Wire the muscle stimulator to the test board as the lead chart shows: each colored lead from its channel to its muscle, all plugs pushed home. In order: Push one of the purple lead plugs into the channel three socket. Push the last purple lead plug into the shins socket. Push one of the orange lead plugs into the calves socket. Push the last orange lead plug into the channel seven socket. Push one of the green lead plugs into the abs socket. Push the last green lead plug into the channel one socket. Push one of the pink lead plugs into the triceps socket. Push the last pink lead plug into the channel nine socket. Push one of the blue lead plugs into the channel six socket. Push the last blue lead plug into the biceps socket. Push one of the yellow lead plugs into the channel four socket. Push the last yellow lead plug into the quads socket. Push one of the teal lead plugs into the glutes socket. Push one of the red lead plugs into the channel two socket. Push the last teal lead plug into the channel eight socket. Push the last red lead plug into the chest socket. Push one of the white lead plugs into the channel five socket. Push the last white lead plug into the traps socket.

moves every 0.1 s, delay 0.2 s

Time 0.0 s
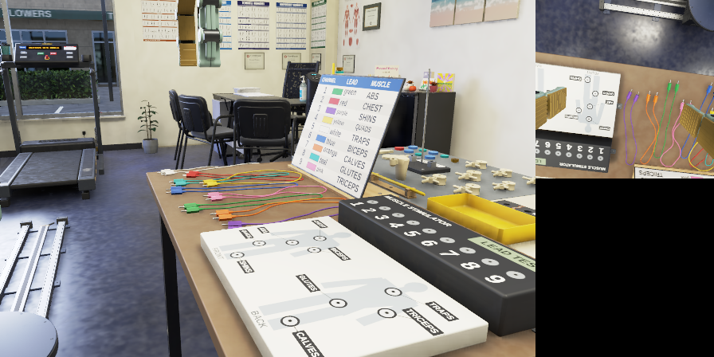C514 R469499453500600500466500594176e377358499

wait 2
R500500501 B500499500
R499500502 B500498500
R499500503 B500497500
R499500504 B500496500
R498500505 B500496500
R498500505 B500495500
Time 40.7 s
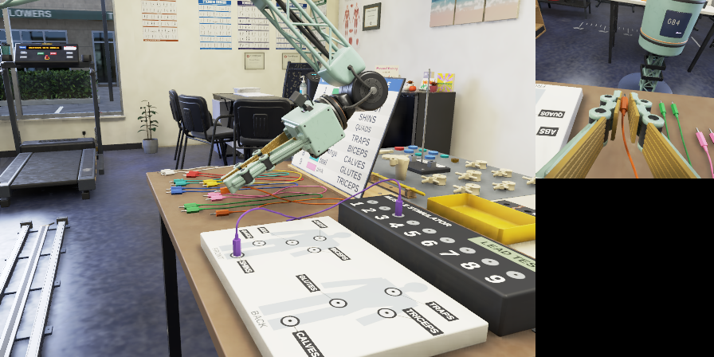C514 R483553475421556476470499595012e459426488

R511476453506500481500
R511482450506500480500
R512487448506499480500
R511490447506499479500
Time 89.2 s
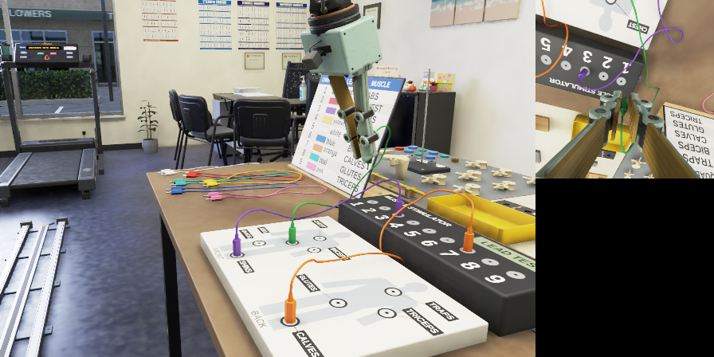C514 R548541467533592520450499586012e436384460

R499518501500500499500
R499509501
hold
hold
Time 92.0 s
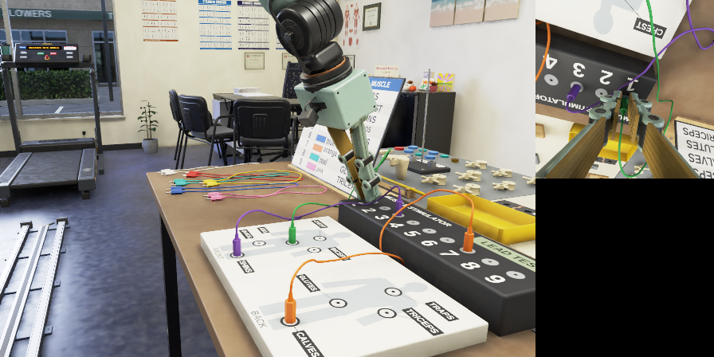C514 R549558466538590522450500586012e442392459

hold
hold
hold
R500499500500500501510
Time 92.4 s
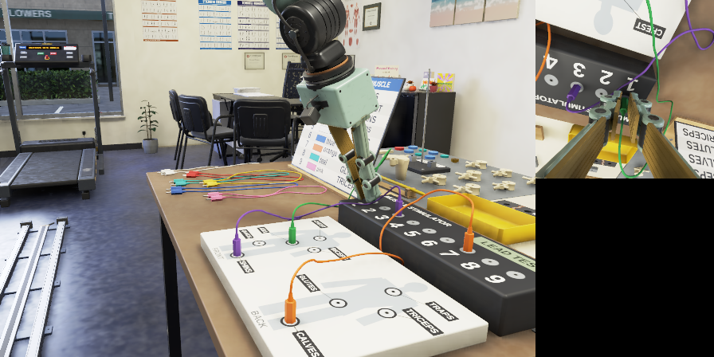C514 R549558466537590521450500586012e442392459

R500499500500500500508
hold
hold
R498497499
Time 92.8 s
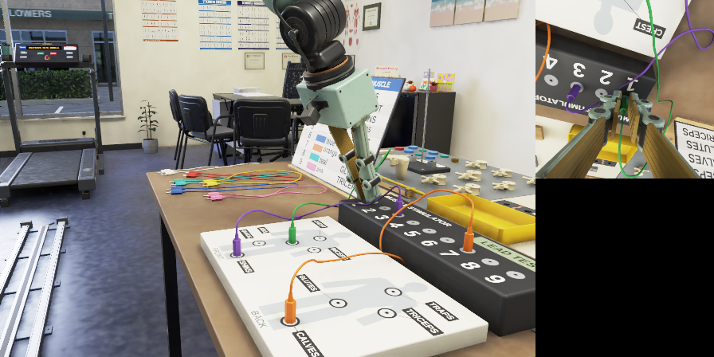C514 R549558466536591522450499586018e442393459

R496490497
R492478495
R487466492
R480460493
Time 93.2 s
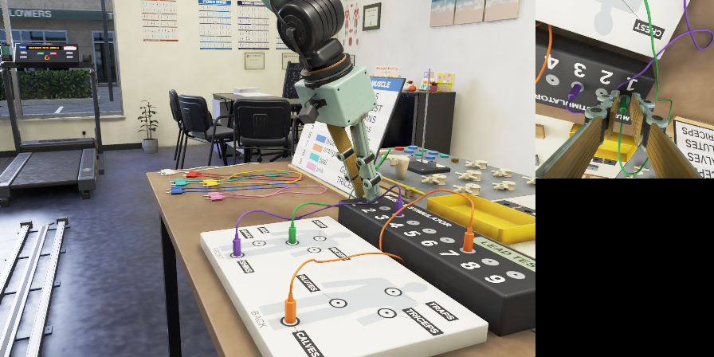C514 R548555465537590521450500586021e439389458

R475460496
R471470504499500503500
R467482513497500506500
R468493521496500510500
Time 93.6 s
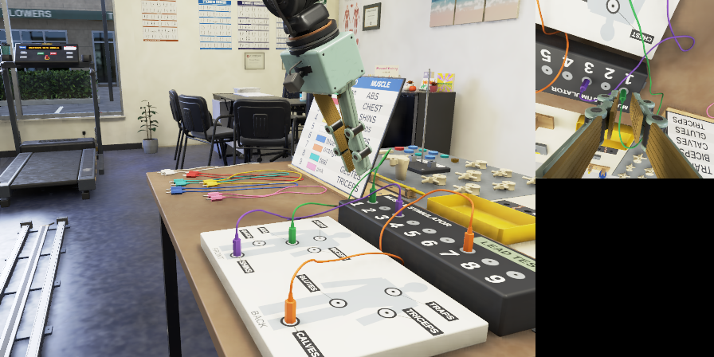C514 R539539463538590521450500587021e428374458

R472500522495501513500
R475503520493501515500
R475507523492501518500
R473508526491501519500
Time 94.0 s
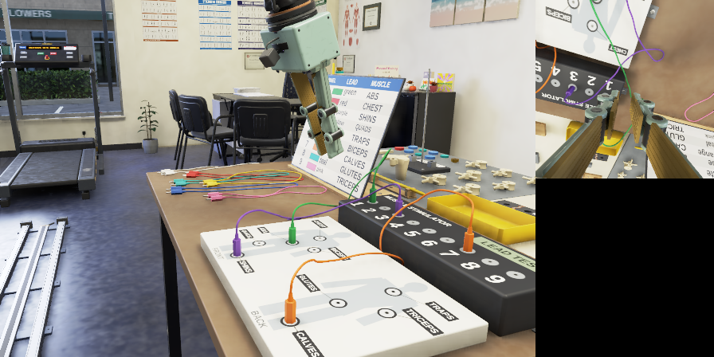C514 R527536471527595516451499587021e425369467

R472511527490501520500
R471511527490502520500
R471512527490502520500
R471513528490501521500
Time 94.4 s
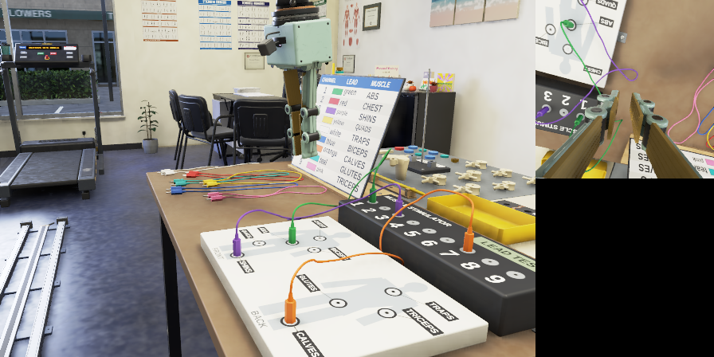C514 R516539481503600504453498588021e429374479

R471513528490501521500
R471513528490502520500
R471513527490502520500
R471514528490501520500
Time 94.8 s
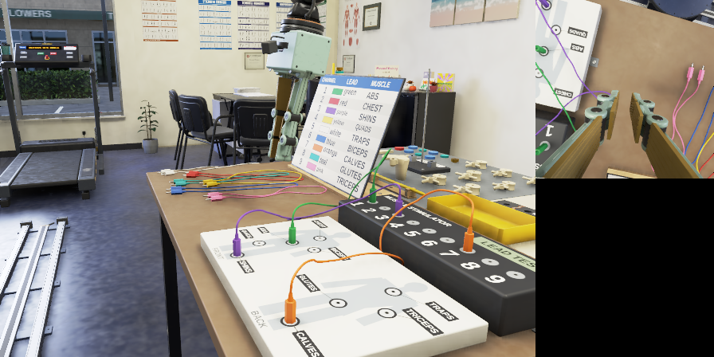C514 R504544492476597491456497590021e437385492

R471516528491501521500
R470515528491502520503
R470516527490502520500
R470517527490502520500
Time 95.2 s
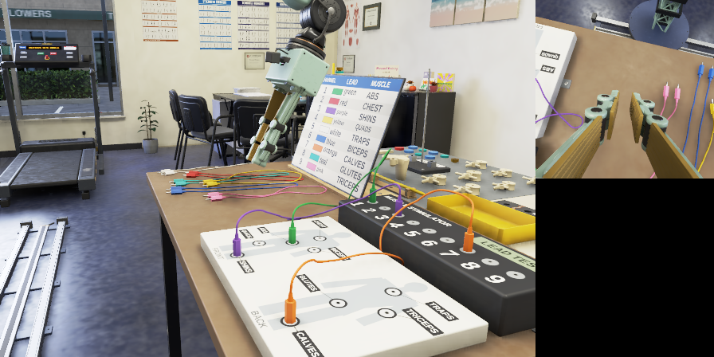C514 R492549503452586480458498591021e446401505

R471520526491502521500
R471521525491502521500
R475522522492502518500
R479522518493501515500
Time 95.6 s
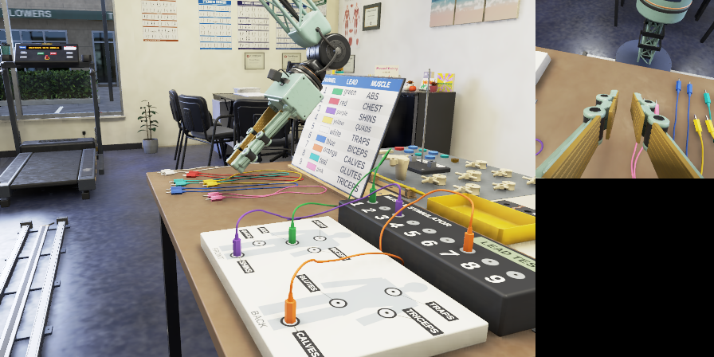C514 R480556514432568472461499592024e453423517

R485518511496501510500
R491515507
R495508503
hold
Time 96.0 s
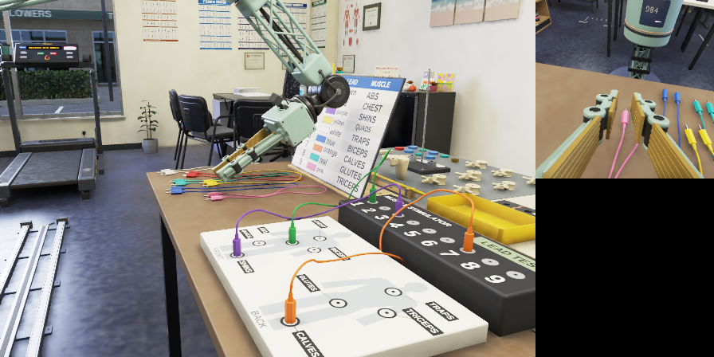C514 R473563520421552468462500593024e456439523

hold
hold
R500506500500501500497
R500513500
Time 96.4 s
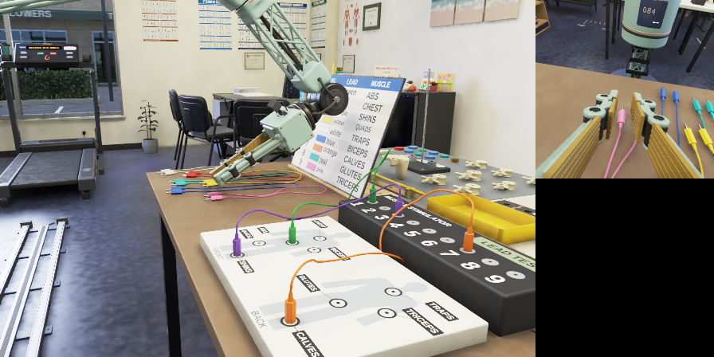C514 R472565521421552468463500593024e456440523

R500520500
R500522500
R500518500500500500500
R500512500
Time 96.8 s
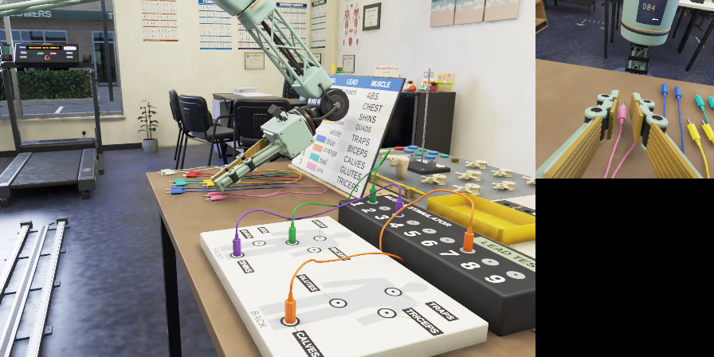C514 R472570521420552469463500593021e458446523

R500506500
hold
R500500500
R500500500500500500490
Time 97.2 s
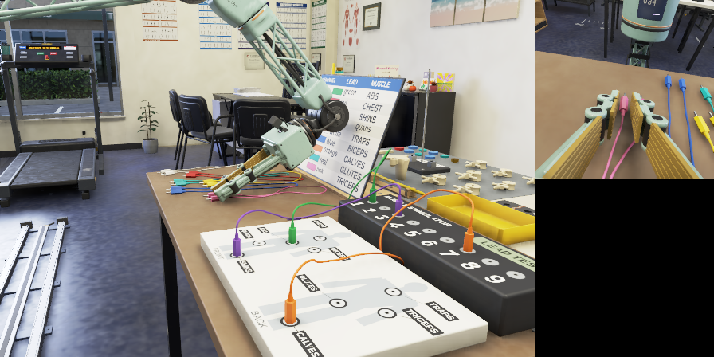C514 R472575521420551469463500593021e458449523

R500500500500500500490
R500500500500500500479
hold
hold
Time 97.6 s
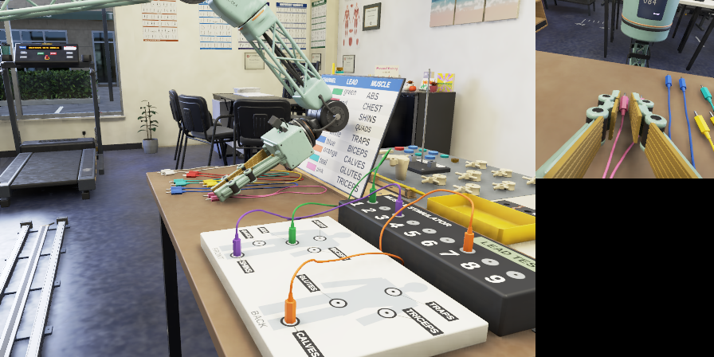C514 R472575521420551469464500593013e458449523

hold
hold
hold
R501492499
R502483497
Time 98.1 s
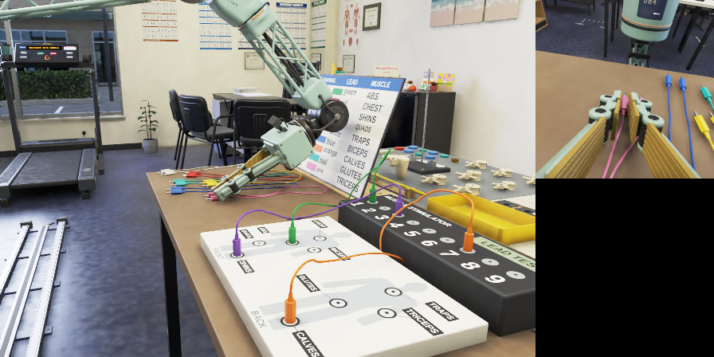C514 R472575521420551469463500593012e458449523

R504469493500500499500
R505458490501500498500
R507451485502500495500
R509450479503500491500
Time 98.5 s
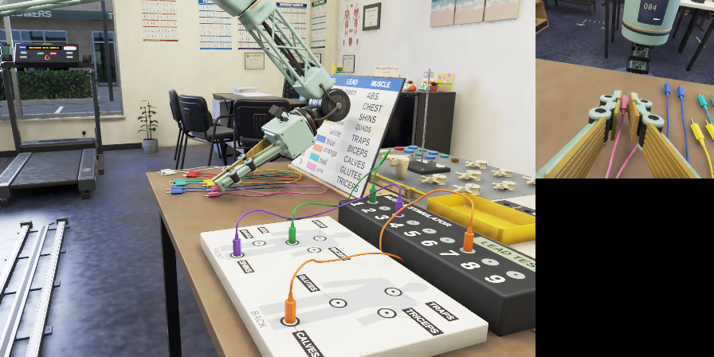C514 R473564518421553469463500593012e457438521

R512453472504501489500
R515457467505501488500
R518465462505500488500
R520472458504500487500
